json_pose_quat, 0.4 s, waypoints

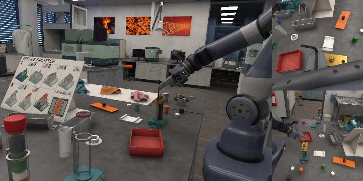R 397 4 182, 68 37 -63, 47 -88 0, 4. Base. Camera 126 781 341, 44 -87 -22, -89 -46 5
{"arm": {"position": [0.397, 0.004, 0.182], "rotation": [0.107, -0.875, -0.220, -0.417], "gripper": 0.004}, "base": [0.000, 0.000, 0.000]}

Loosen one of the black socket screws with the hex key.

{"arm": {"position": [0.397, 0.003, 0.185], "rotation": [0.119, -0.868, -0.248, -0.414], "gripper": 0.000}}
